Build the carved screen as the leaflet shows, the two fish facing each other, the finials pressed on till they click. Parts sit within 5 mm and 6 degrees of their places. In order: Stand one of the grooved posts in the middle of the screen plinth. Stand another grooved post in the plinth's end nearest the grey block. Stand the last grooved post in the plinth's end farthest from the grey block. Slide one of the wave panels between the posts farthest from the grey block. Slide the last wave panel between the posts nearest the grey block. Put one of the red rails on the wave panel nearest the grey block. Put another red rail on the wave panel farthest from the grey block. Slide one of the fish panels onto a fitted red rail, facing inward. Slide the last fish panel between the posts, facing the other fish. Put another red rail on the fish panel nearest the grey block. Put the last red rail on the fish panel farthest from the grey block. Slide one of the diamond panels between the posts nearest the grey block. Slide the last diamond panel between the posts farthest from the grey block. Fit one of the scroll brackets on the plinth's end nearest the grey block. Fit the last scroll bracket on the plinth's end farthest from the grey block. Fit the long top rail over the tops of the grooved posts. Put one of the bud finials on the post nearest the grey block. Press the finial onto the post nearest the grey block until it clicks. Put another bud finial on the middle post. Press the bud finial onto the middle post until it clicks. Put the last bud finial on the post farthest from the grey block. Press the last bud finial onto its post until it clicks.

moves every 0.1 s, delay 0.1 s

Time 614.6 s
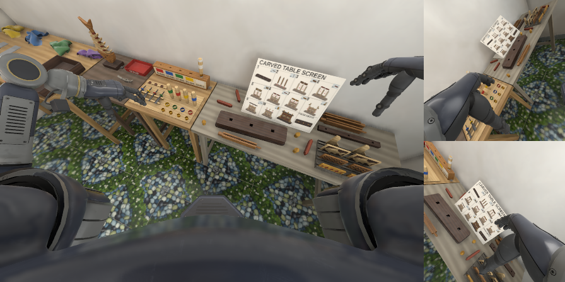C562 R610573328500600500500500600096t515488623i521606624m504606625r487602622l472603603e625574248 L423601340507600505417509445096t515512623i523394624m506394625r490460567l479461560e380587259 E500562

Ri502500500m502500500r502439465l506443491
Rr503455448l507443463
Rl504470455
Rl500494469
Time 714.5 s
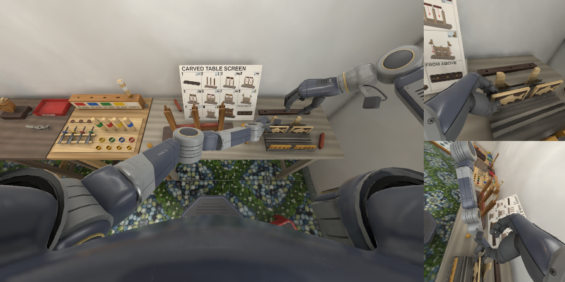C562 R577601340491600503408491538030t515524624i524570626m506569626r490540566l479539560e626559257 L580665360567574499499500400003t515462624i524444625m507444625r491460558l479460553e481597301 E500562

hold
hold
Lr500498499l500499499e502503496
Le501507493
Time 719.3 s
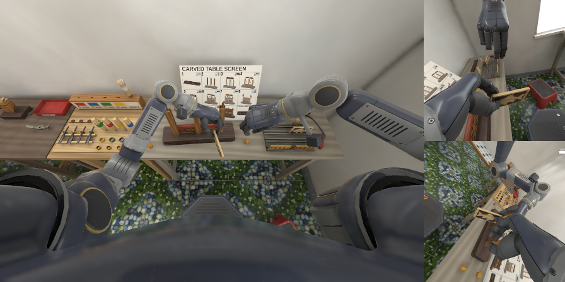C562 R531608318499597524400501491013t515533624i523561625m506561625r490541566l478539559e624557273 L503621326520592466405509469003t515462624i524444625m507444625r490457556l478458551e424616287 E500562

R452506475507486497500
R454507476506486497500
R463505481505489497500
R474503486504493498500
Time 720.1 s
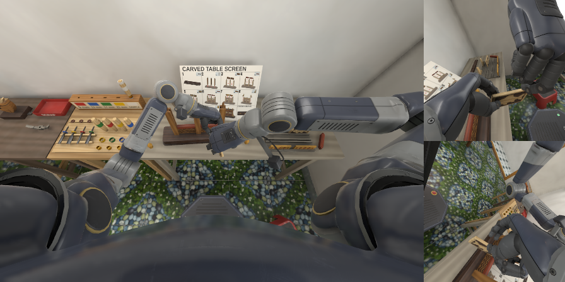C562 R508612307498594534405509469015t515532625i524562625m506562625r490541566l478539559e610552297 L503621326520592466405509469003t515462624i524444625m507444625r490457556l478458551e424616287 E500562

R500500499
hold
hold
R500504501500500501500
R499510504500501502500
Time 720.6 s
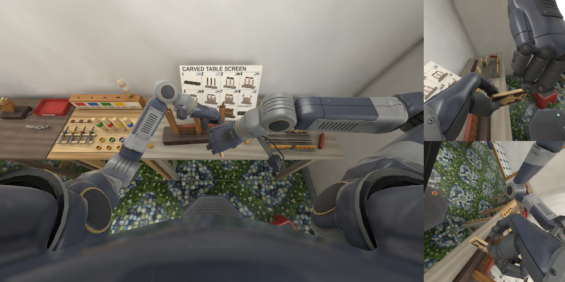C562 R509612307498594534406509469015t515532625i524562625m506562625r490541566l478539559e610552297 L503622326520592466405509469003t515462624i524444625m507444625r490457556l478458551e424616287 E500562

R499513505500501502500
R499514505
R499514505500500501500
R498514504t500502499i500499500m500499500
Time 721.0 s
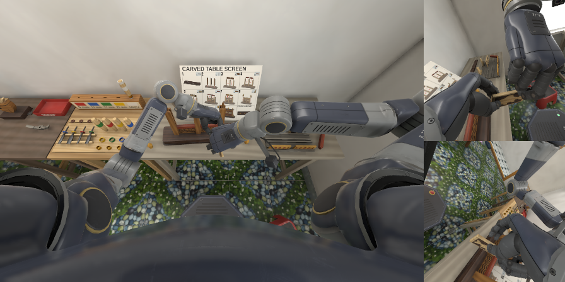C562 R508618310496594534405507469015t515532625i524562625m506562625r490541566l478539559e610558296 L503622326520592466405509469003t515462624i524444625m507444625r490457556l478458551e424616287 E500562

R499512503t500507499i500495500m500495500
R499509502t500506500
R499505501i500495500m500495500
Rt500499500i500494500
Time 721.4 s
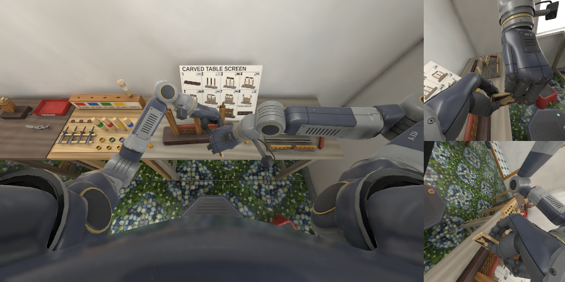C562 R508623312495594534405506469006t515537624i524558626m506558625r490541566l478539559e610561297 L503622326520592466405509469003t515462624i524444625m507444625r490457556l478458551e424616287 E500562

Rt500504498i500498499m500498499r500500499
Rt501511496i499497498m500497498r500500497l501500498
Rt501517494i498496497m500495497
Rt501514495r500500497l501500497
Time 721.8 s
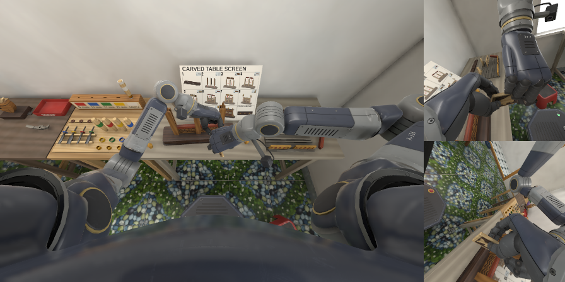C562 R508623312495594534405506469004t515538624i524557625m506557625r490541565l479539558e610561297 L503622326520592466405509469003t515462624i524444625m507444625r490457556l478458551e424616287 E500562

Ri499493498r500500497 Lt502486496
Rm499494497l501500498 Lt501493498i499503499m499504499
Rr500500497l500500498 Lt500500499i500499500m500499500
Lt500501500i500498500m500498500
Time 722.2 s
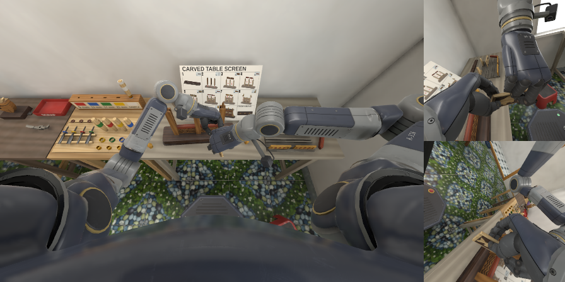C562 R508623312495594534405506469003t515538624i524557625m506557625r491540561l479539555e610561297 L503621326520592466405509469004t515463625i524444625m506444626r490457556l478458551e424616287 E500562

Rr499500497l500500498 Lt500502500i500497500m500497500
Lt500503500i500496500m500497500
Rr500501498l500501498 Lt500506500i500494500m500494500r500501502l500501502
Lr500503503l500501503
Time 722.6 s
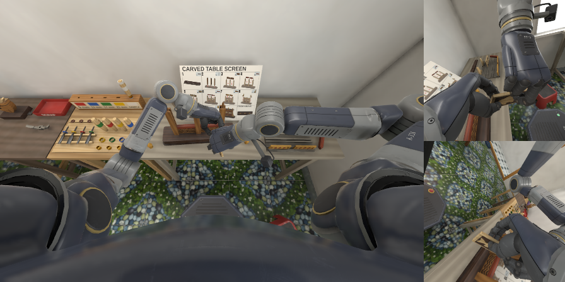C562 R508623312495594534405506469003t515538624i524556625m506557625r490540558l479539553e610561297 L503621326520592466405509469011t515466624i524440625m507440626r490457556l478458551e424616287 E500562

Lr500502506l501502506
Rr499501499l500501499 Lr500501504
Ll500500503
L498491503r500500502l500500502
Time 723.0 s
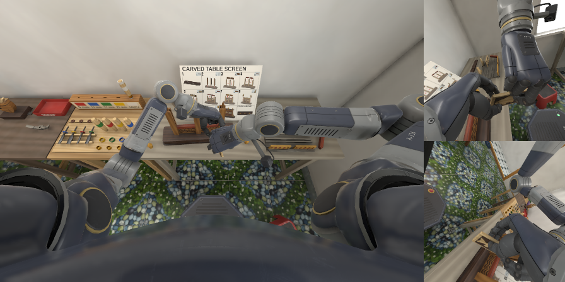C562 R508623312495594534405506469003t515538624i524556625m506557625r490542557l478541552e610561297 L503621326520592466405509469019t515470625i524436625m507436626r490460562l479461557e424616287 E500562

Rr500501499l500501499 L495478508r500500502
L489471510501499501500r500500502
L482472509502499501500r500500502l501500501
R497495501500505501500 L471479507503499501500r500500502
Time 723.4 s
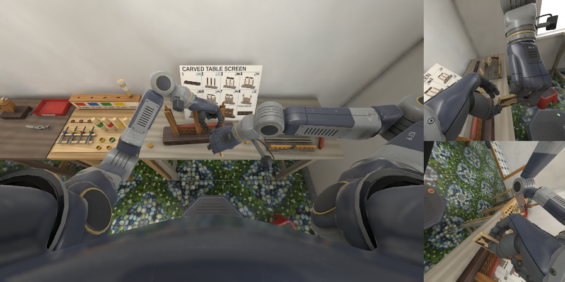C562 R508623312495594534405506469003t515538624i524556625m506557625r490542556l478542551e610561297 L499612330520592467406509468020t515470625i524436625m507436626r490460564l478461559e422610293 E500562

R492487505499512502500e496496506 L457488505504499501500e480495495
R489482508498516502500e492494510 L448493503505499502500
R488481509497517502500 L445495502505499502500
R489481509497518503500 L445495503505499502500e474494484
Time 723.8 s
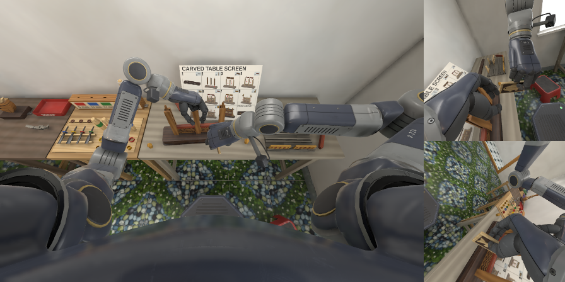C562 R505618314498595532401503484003t515538624i524556625m506557625r490542556l478542551e608559299 L483607332519594472406509467020t515470625i524436625m507436626r490460566l479461559e415609290 E500562

R490481509497518503500 L445496503505499502500e468488483
R490481509498518503500 L445496502505499503500e463483481
R489482510498518503500 L445495502505499503500e463479480
R489482509497517502500 L445495503505498502500e466478479
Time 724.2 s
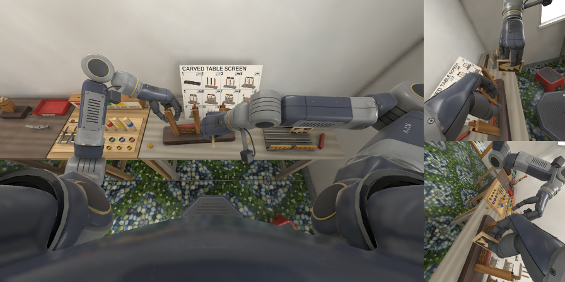C562 R501610319502596528401499511003t515538624i524556625m506557625r490542556l478542551e604559304 L459606334516597480406509466020t515470625i524436625m507436626r490460566l479460559e402605282 E500562

R490481509497517502500 L446496503506498502500e473481479
R490481509498518503500 L446496502506499503500e479484482
R491482509498518503500 L446495502505499503500e479480483
R491482509497517502500 L447495503505499502500e482481485
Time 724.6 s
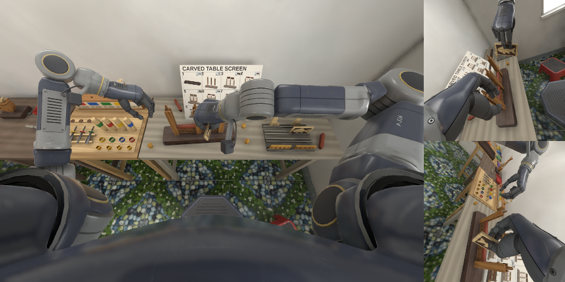C562 R496601324505597523408496540003t515538624i524556625m506557625r490542556l478542551e595555311 L432604336513599490407509465020t515470625i524436625m507436626r490460566l479460559e388595270 E500562

R491481509497517502500 L447495503506499502500e483479485
R491481510498518503500 L446496503506498503500e485479487
R491481510498518503500 L446496502505498503500e488481490
R490482509497517503500 L454496501504499502500
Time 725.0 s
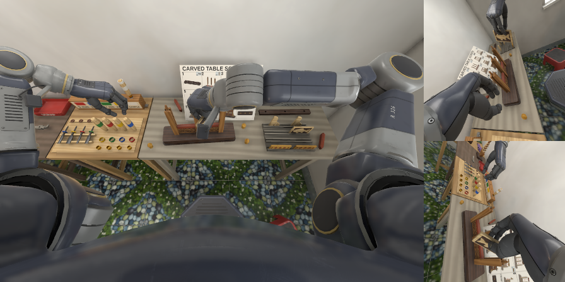C562 R492593328506598517422494563003t515538624i524556625m506557625r490542556l478542551e586550316 L408602339510599499408509463020t515470625i524436625m507436626r490460566l479460559e381586264 E500562

R489484510497517503500 L465496501504499502500
R488487513498518502500 L480497501
R486490515498518502500 L493498500501500501500
R483495517498517503500e472492507
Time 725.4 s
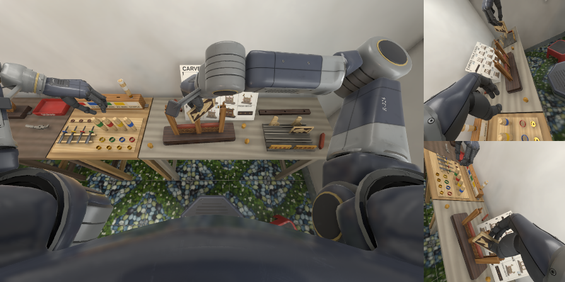C562 R487587333506599511439495579003t515538624i524556625m506557625r490542556l478542551e578546319 L395601340509600503408509462020t515470625i524436625m507436626r490460566l479461559e380584264 E500562

R481500519498517503500
R479504522498518503500
R476508524498518503500i498492497r500501500
R473512526498517503500
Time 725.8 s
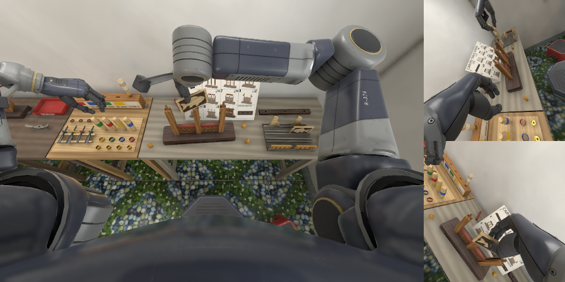C562 R477587343504600505466496594003t515538624i524556625m506557625r490543556l478542551e561545323 L394600340508600503408509463020t515470625i524436625m507436626r490460566l479460559e380583264 E500562

R472515528498517503500
R475514525498515503500e464506500
R481511519499512502500
R489506511500507501500
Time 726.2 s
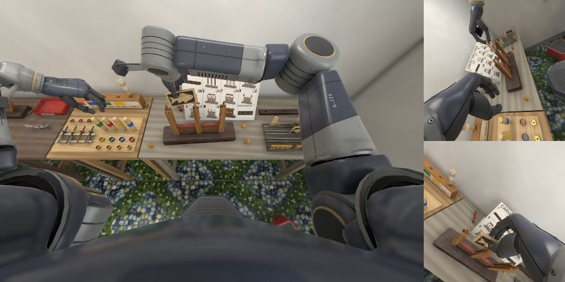C562 R465593354501600500490500599003t515538624i524556625m506557625r490543556l478542551e546548323 L395601340508600503408509463020t515470625i524436625m507436626r490460566l479461559e380583264 E500562

hold
hold
R502499499
hold
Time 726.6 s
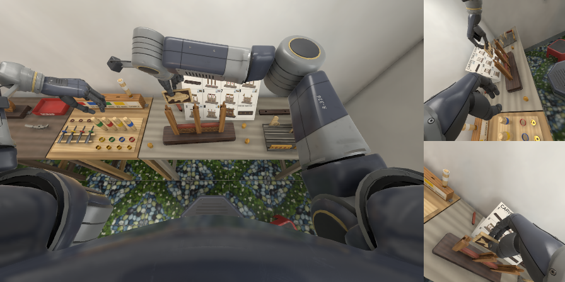C562 R463594356501600501494499600003t515538624i524556625m506557625r490543556l478542551e544548323 L395600340508600503408509463020t515470625i524436625m507436626r490460566l479460559e380583264 E500562

hold
L501500499
R502499499 L502500499
hold
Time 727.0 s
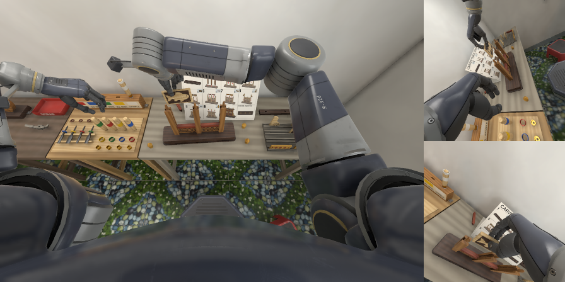C562 R463594356501600501493499600003t515538624i524556625m506557625r490543556l478542551e544548323 L395601340508600503408509463020t515470625i524436625m507436626r490460566l479460559e381584264 E500562

R502499498500500501500 L502499499
hold
R501499499
hold
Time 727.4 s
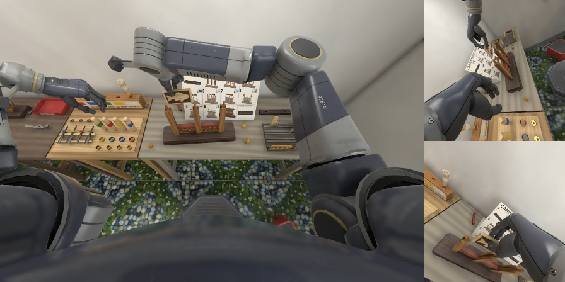C562 R463594356500600501494499600003t515538624i524556625m506557625r490543556l478542551e544548323 L395601340508600503408509463020t515470625i524436625m507436626r490460566l479460559e380584264 E500562

R501501498501500502500
R502504498502501503500
R503506499503501504500
R503508499
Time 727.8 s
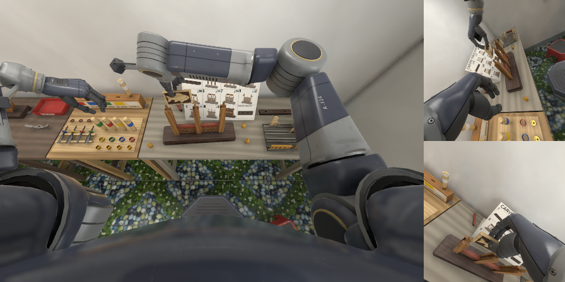C562 R463596356497600502494497600003t515538624i524556625m506557625r490543556l478542551e545549323 L395601340508600503408509463020t515470625i524436625m507436626r490460566l479461559e381584264 E500562

R502513499501500502500
R501516498
R501515499 L501499499
R501513499
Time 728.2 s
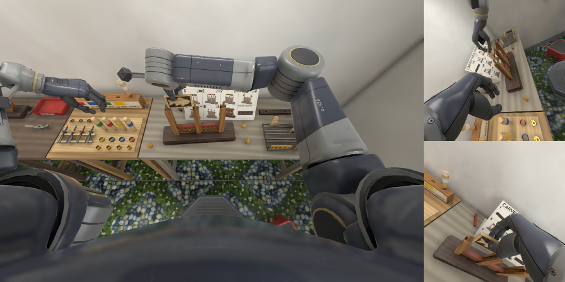C562 R463603356494600504494496600003t515538624i524556625m506557625r490543556l478542551e547554324 L395601340508600503408509463020t515470625i524436625m507436626r490460566l479460559e380584264 E500562

R501510499e498502500
R501506499
hold
hold
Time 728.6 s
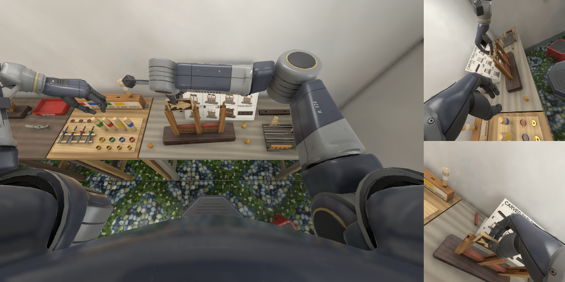C562 R463606356494600504494496600003t515538624i524556625m506557625r490543556l478542551e547555324 L395601340508600503408509463020t515470625i524436625m507436626r490460566l479461559e380584264 E500562

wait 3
R502499498
hold
R502499499
hold
hold
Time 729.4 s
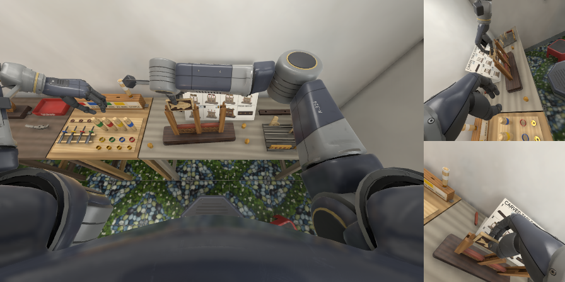C562 R464606356494600504494496600003t515538624i524556625m506557625r490543556l478542551e548555324 L395601340508600503408509463020t515470625i524436625m507436626r490460566l479461559e380584264 E500562

R501516499
R501534499
R501540499e497519499
R501539499e497518498
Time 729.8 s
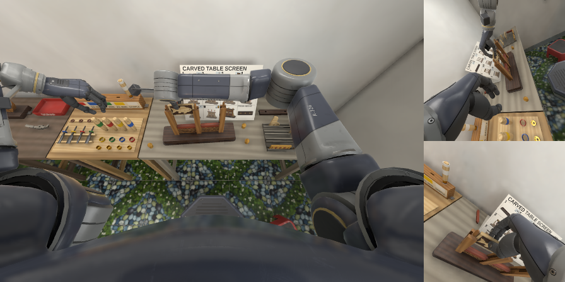C562 R464618357495600504495496600003t515538624i524556625m506557625r490543556l478542551e547561323 L395601340508600503408509463020t515470625i524436625m507436626r490460566l479461559e380584264 E500562

R501537498e497520497
R501534498e496518497
R501526499e495512498
R501516499
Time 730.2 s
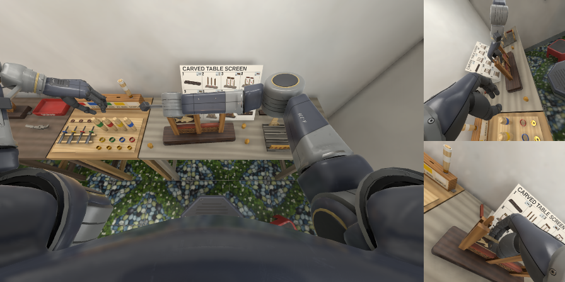C562 R464632356495600504494496600003t515538624i523556625m506557625r490543556l478542551e546567323 L395601340508600503408509463020t515470625i524436625m507436626r490460566l479460559e381584264 E500562

R502509499
R502506499
R501502499
R501500499
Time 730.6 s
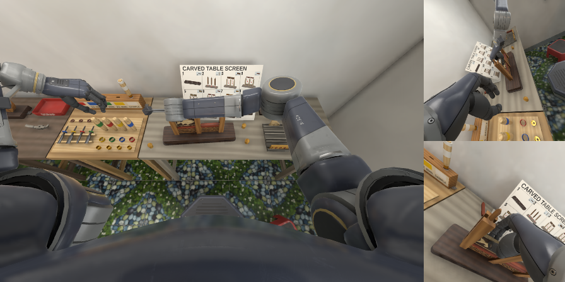C562 R464636356494600504494496600003t515538624i523556625m506557625r490543556l478542551e546570322 L395601340508600503408509463020t515470625i524436625m507436626r490460566l479460559e380584264 E500562

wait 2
Rt501512496m500495498
Rt501509497i499494497m500496498
Rt500503499i500498499m500499499
Rt500499500i500501500m500501500
R501499499t500498500i500502500m500502500
Rt500497500i500503500m500503500
Rt500496500i500504500m500504500
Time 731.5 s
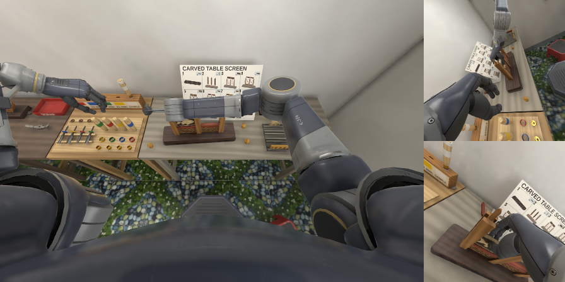C562 R464636357494600504494496600007t515536624i524558625m506559625r490543556l478542551e546570322 L395601340508600503408509463020t515470625i524436625m507436626r490460566l479461559e381584264 E500562

Rt500495500i500505500m500505500r500498503l501498504
Rt500496500i500504500r500499503l500499503
Rt500497500r500498506l501498506
Rr500499504l500499503
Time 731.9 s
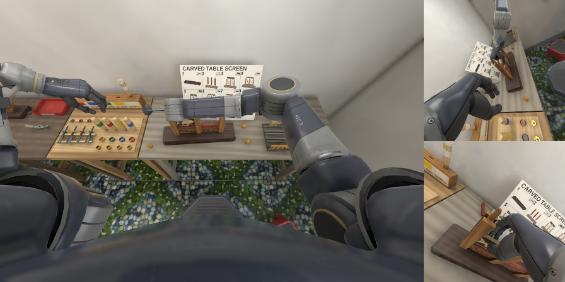C562 R464636357494600504494496600018t515531624i524563625m506564625r490542559l478541554e546570322 L395601340508600503408509463020t515470625i524436625m507436626r490460566l479461559e380584264 E500562

Rl500500503
Rr500500502l500500502
R501496499r500500502
R502480498r500500502
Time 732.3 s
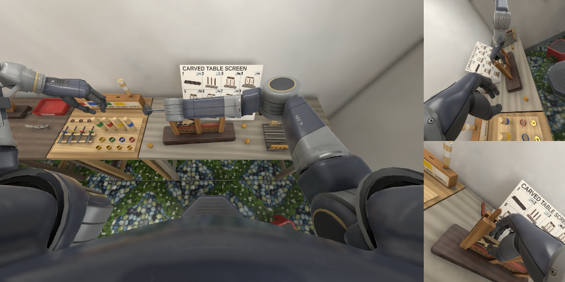C562 R464636356494600504494496600019t515530624i524564625m506564625r490541563l478540558e546570322 L395601340508600503408509463020t515470625i524436625m507436626r490460566l479460559e380584264 E500562

R504463497r500500502l501500501
R504456497e505476504
R504456497r500499501
R508460498l500500501
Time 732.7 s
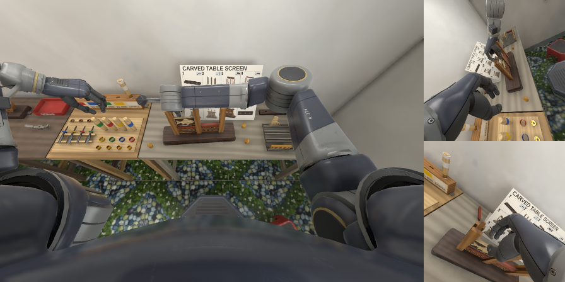C562 R465618356494600504494495600019t515530624i524564625m506564625r490541566l479539559e548561324 L395601340508600503408509463020t515470625i524436625m507436626r490460566l479461559e380584264 E500562

R514466498t500502500i500498500m500498500
R527473499t501503500i500499500m500499500e524485501
R539478500t500502500i500498500m500498500
R547481500500501499500t500503500l500500499
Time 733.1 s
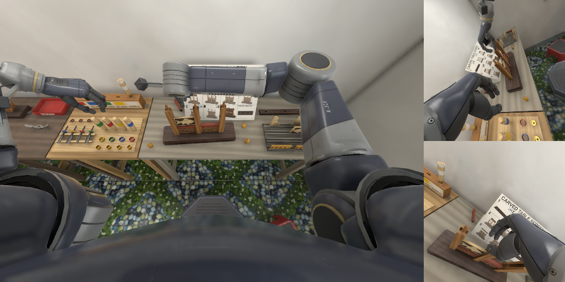C562 R473606356494600504495495600016t515532624i524563625m506563625r490540566l479539560e555555324 L395601340508600503408509463020t515470625i524436625m507436626r490460566l479460559e381583264 E500562

R550483500499501499500t500500501l501500500e543492493
R550483501t500504499i500498499m500499499l500500499e547490489
R551483501t500499500i500500501m500500501l500499500e547492485
R552483500500501499500i500501501m500500501e546495482
